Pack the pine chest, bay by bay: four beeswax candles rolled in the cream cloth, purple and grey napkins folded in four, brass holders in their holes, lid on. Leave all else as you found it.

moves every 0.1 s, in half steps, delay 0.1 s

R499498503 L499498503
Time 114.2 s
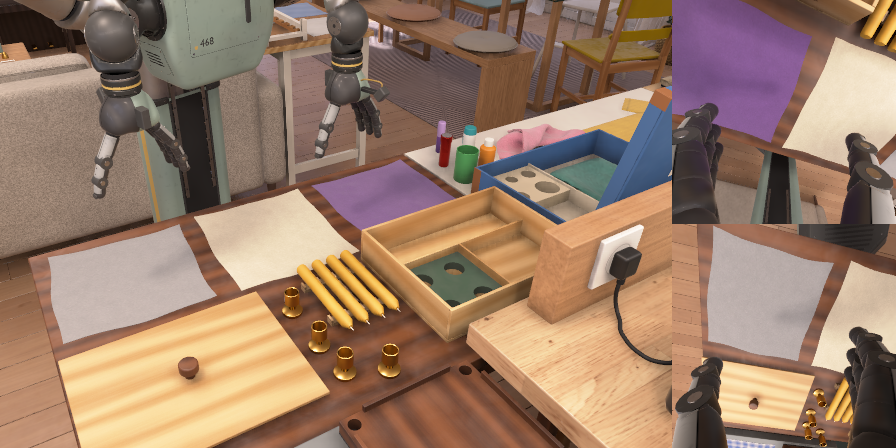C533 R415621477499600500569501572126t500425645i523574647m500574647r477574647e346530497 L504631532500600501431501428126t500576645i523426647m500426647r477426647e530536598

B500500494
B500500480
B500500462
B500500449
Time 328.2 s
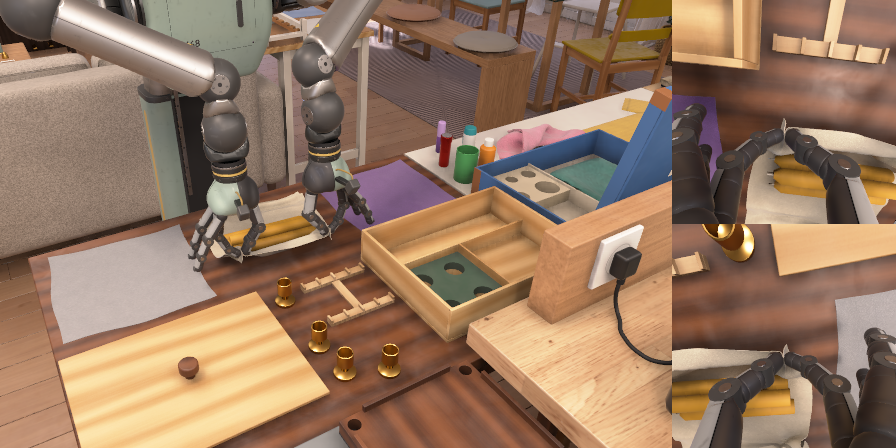C533 R453661479504600492409500459000t500491646i523585642m500507647r477584642e386553483 L495661497505600492414500448000t500510645i523418643m500493647r477417643e521552562

R483486529486498494500 L489484532487504491500r500503501
R482488531486498494500i500496502 L489488535487504491500r500503501
R481490530486498494500 L490490534487504491500
R481494530484500495500i500497501 L490494534485504492500
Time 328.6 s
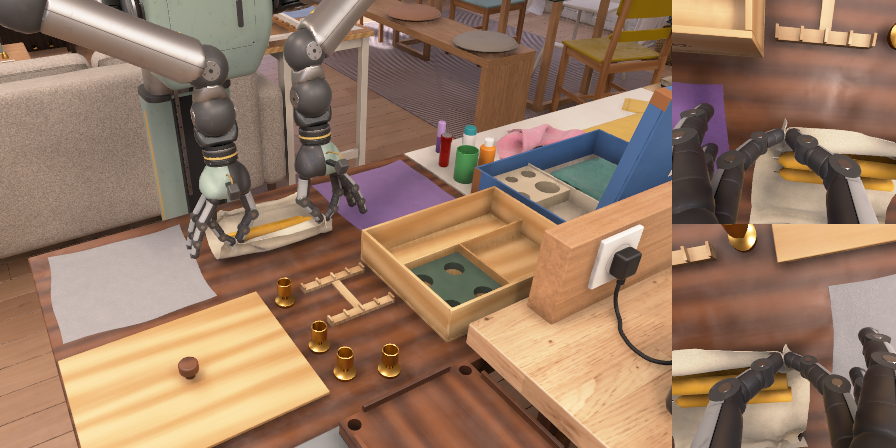C533 R451658483509598483409501458000t500490646i523581644m500507647r477578645e382550484 L493658503509598483413500451000t500510645i523422645m500493647r477421645e525548567

R481498530483500493500e509490504 L490500534485504492500
R481502530483500493500e513494503 L490504534484504490500
R481508530481500494500 L489508535483504488500
R483512529481500494500 L489512532484504490500
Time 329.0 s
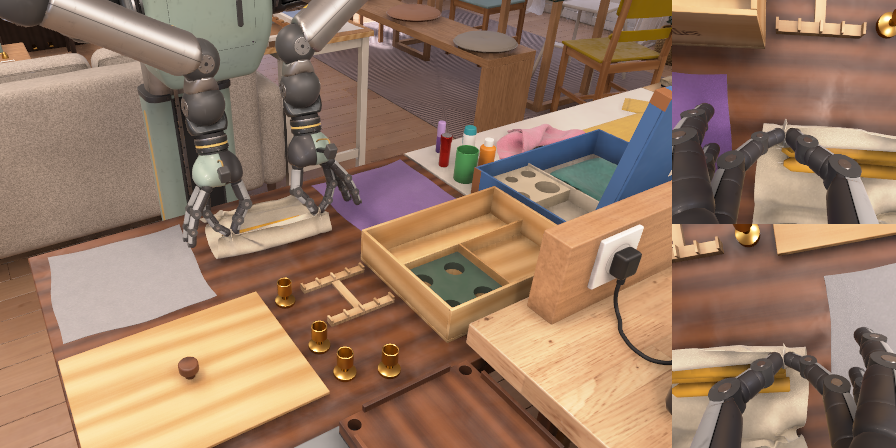C533 R447657489514595471410501457000t500490646i523577645m500507647r477578645e382548484 L490657509514595471411499454000t500510645i523423645m500494647r477423645e526546569

R483516524483502493500 L492518529485504492500
R486518521486502494500 L495522525487502493500
R488516517489500496500 L497520520490502494500
R492512511493500499500 L498514514493500495500
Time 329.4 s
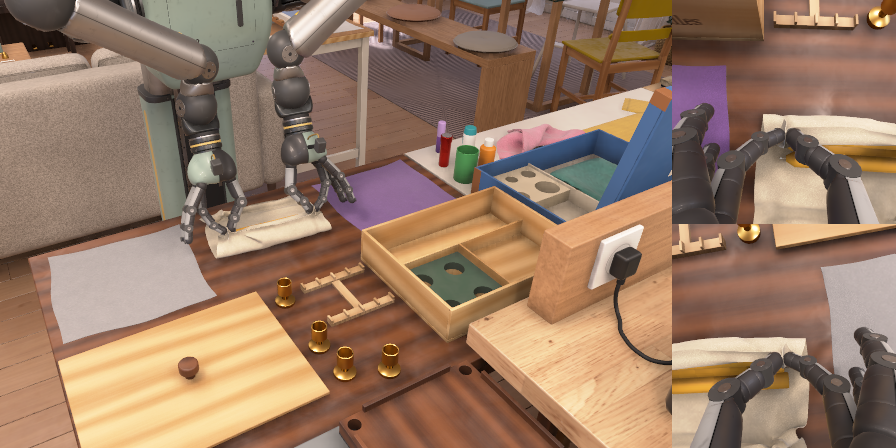C533 R444660495520589458409501458000t500490646i523578645m500506647r477578645e390550485 L487660516519589458410499457000t500511645i523423645m500494647r477423645e525548567

R492510506496500500500 L499510512
R495506503 L502506508499500498500
hold
hold
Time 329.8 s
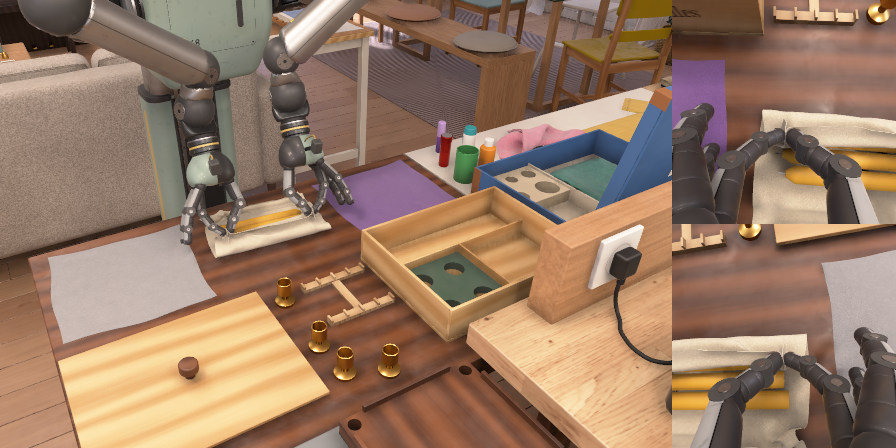C533 R444662497522587456410501457000t500490646i523578645m500506647r477578645e394552485 L486662517520587455409499458000t500511645i523423645m500494647r477423645e524549565

L504500503
hold
hold
hold
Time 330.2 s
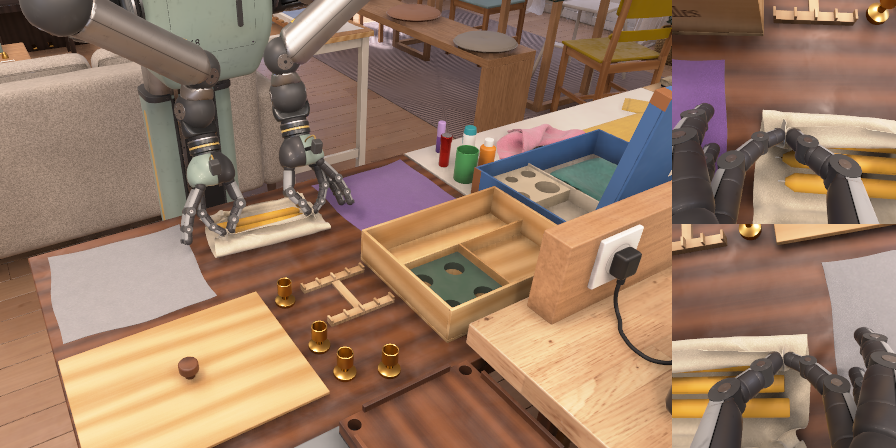C533 R444662497522587455410501457000t500490646i523578645m500506647r477578645e394552485 L486662517520587455409499458000t500511645i523423645m500494647r477423645e524549566

hold
hold
hold
hold
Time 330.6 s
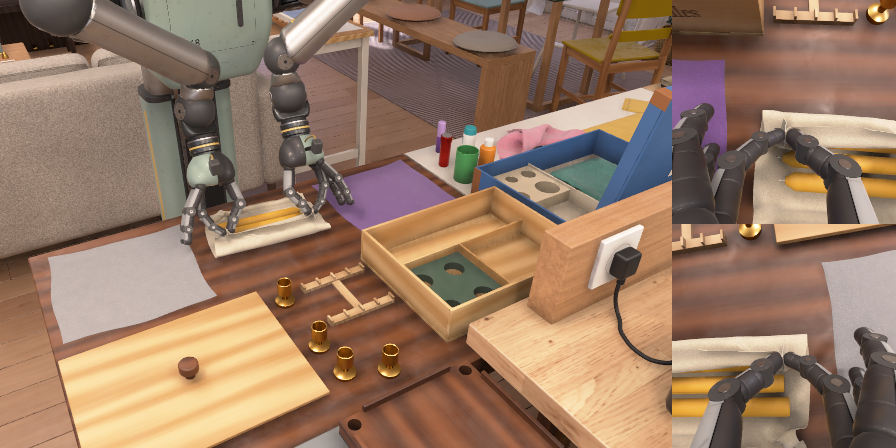C533 R444662497522587455410501457000t500490646i523578645m500506647r477578645e394552485 L486662517520587455409499458000t500511645i523423645m500494647r477423645e524549566

hold
hold
hold
hold
hold
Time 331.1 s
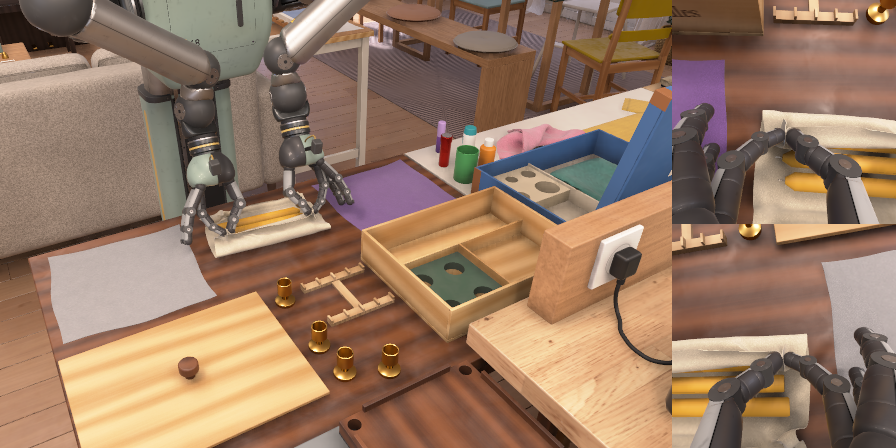C533 R444662497522587455410501457000t500490646i523578645m500506647r477578645e394552485 L486662517520587455409499458000t500511645i523423645m500494647r477423645e524549565

hold
hold
hold
hold
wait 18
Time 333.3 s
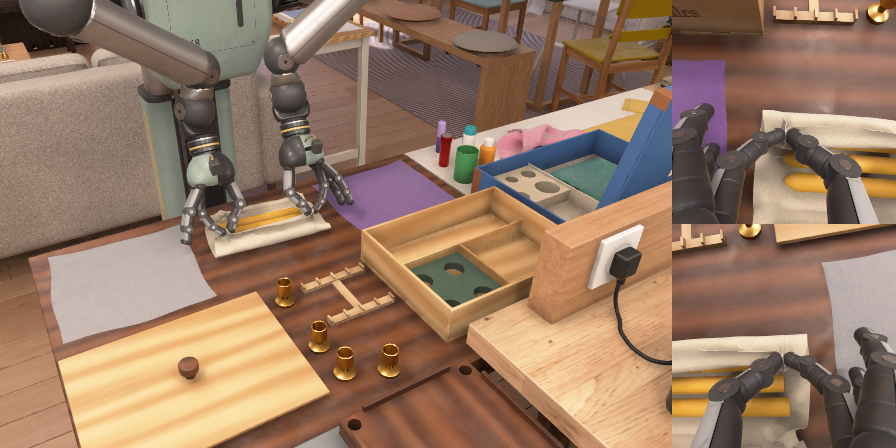C533 R444662497522587455410501457000t500490646i523578645m500506647r477578645e394552485 L486662517520587455409499458000t500511645i523423645m500494647r477423645e524549565

hold
hold
hold
hold
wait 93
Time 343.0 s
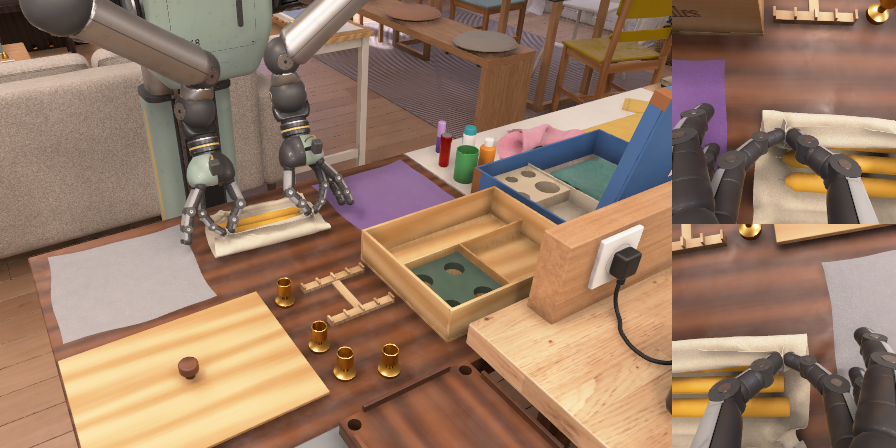C533 R444662497522587455410501457000t500490646i523578645m500506647r477578645e394552485 L486662517520587455409499458000t500511645i523423645m500494647r477423645e524549565

hold
hold
hold
hold
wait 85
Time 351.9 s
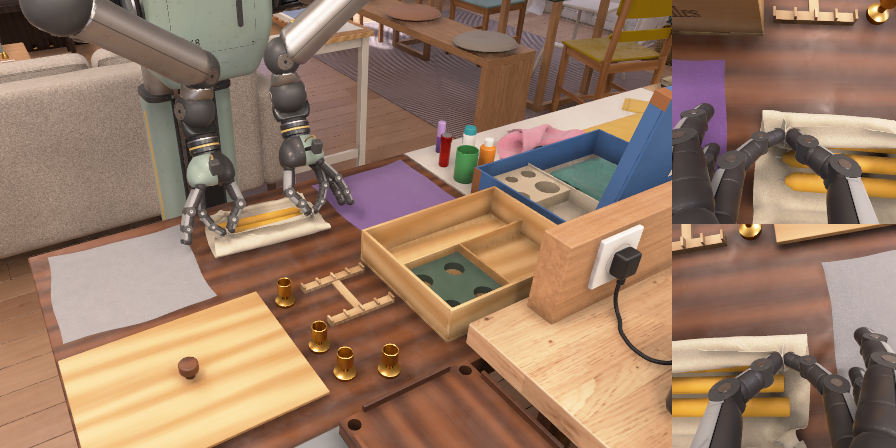C533 R444662497522587455410501457000t500490646i523578645m500506647r477578645e394552485 L486662517520587455409499458000t500511645i523423645m500494647r477423645e524549565

hold
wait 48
R497500499 L505500502
R498500496 L506500499 B498500500
R501500493 L509500495 B495500500
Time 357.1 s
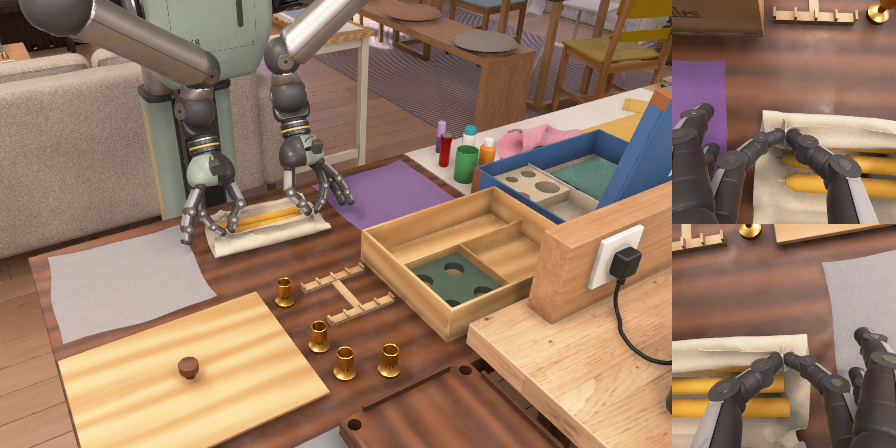C533 R444662497522587455410501457000t500490646i523578645m500506647r477578645e394552485 L487662517520587455409499458000t500511645i523423645m500494647r477423645e524549566

R502500490 L510500493 B493500500
R504500487 L511498490 B492500500
R507500483 L513500486 B491500500
R510500479 L516500483 B489500500
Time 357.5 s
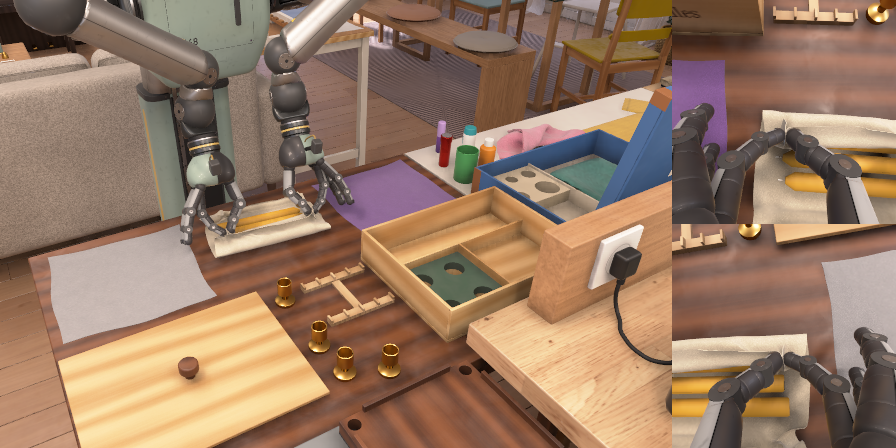C533 R444662497522587455410501457000t500490646i523578645m500506647r477578645e391552487 L486662517520587455409499458000t500511645i523423645m500494647r477423645e524550568

R511500478 L520500481 B487500500
R511500478 L519500479 B486500500
R512500476 L519500479e504500503 B485500500
R513500473 L520500477 B485500500
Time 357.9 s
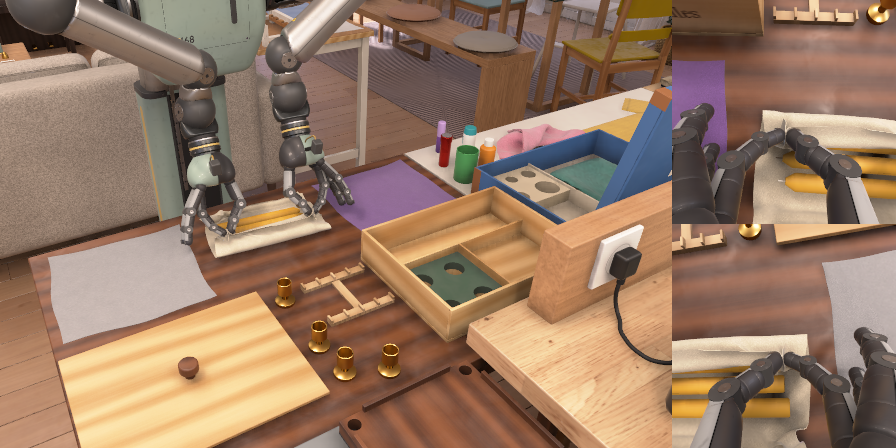C533 R444662497522587455410501457000t500490646i523578645m500506647r477578645e386553491 L486662517520587455409499458000t500511645i523423645m500494647r477423645e522550574

R515500472e498498501 L523500475 B484500500
R515500472e501496502 L521500476 B484500500
R516500474e499504498 L521500476 B484500500
R512498476498500501500 L520498477 B485500500
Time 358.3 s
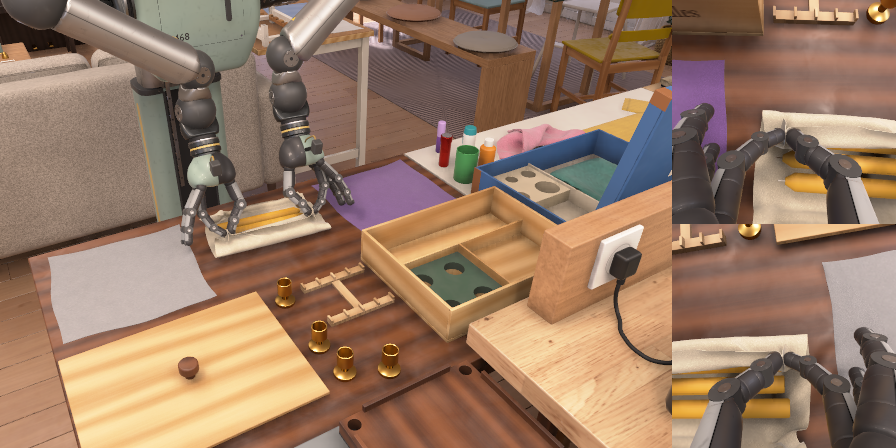C533 R444662497521587456410500457000t500490646i523578645m500506647r477578645e382552496 L486662517520587455409499458000t500511645i523423645m500494647r477423645e519550580

R511500474 L520500477 B485500500
R511500474 L520502478 B486500500
R511500478 L520500481 B487500500
R511500481 L516500483 B488500500
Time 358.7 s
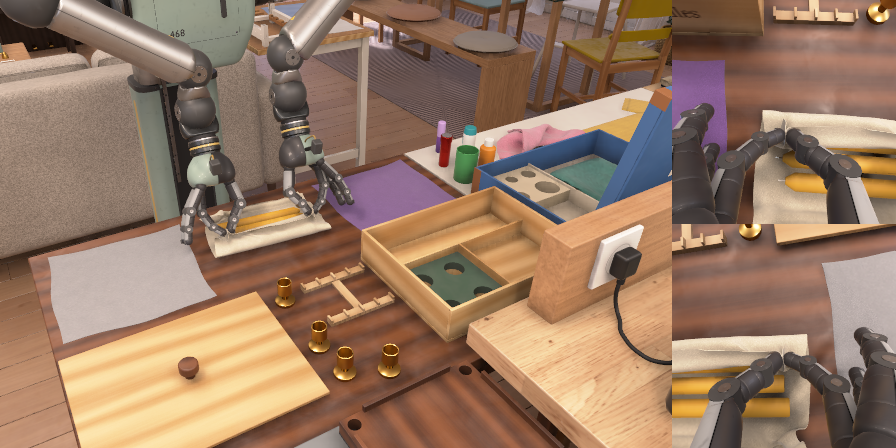C533 R444662497522587455410500457000t500490646i523578645m500506647r477578645e377553501 L486662517521587455409500458000t500511645i523423645m500494647r477423645e516551586

R509500482 L515500486 B490500500
R507500483 L513500486 B492500500
R504500487 L512500489 B493500500
R502500490 L508500494 B495500500
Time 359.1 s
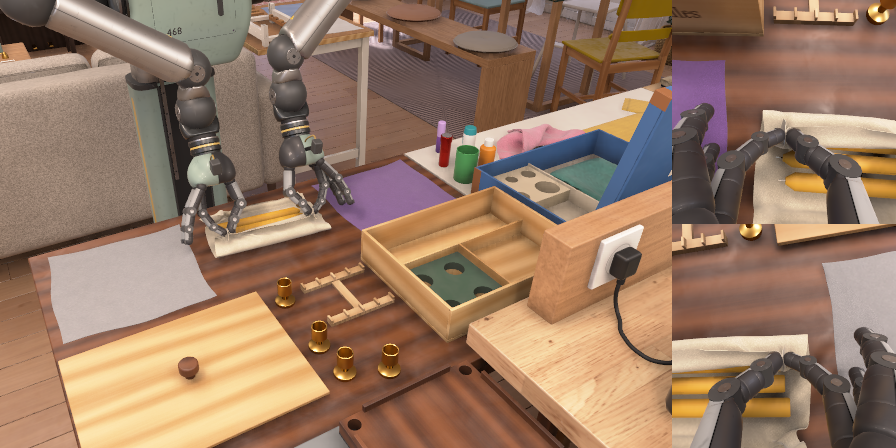C533 R444662497522587455410500457000t500490646i523578645m500506647r477578645e375554505 L486662517520587455409499458000t500511645i523423645m500494647r477423645e514552589

R500498496 L506498499 B497500500
hold
hold
R501498502500500500500 L501498502500500500500
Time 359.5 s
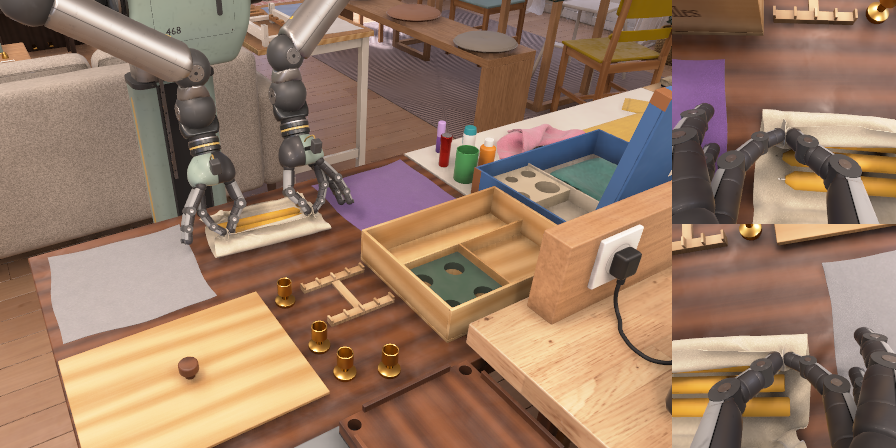C533 R444662497522587455410500457000t500490646i523578645m500506647r477578645e374554506 L486662518520587455409499458000t500511645i523423645m500494647r477423645e513552591

R499498503 L499498503
hold
hold
hold
hold
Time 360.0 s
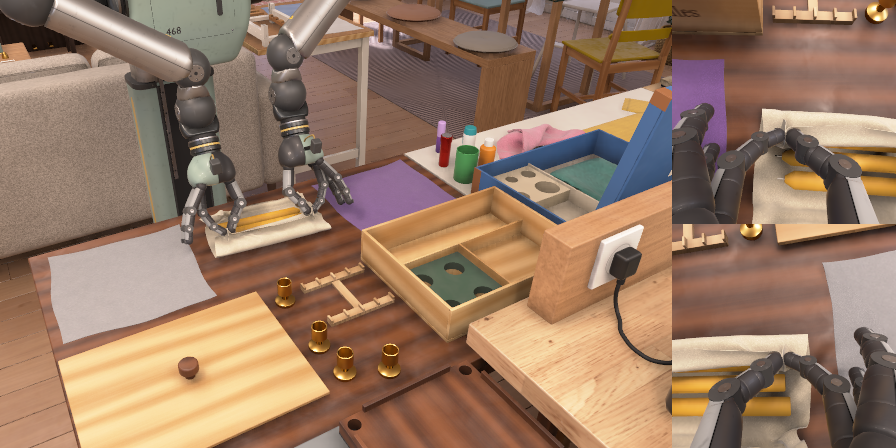C533 R444662497522587455410501457000t500490646i523578645m500506647r477578645e374554506 L486662518520587455409499458000t500511645i523423645m500494647r477423645e513552591

hold
hold
hold
hold
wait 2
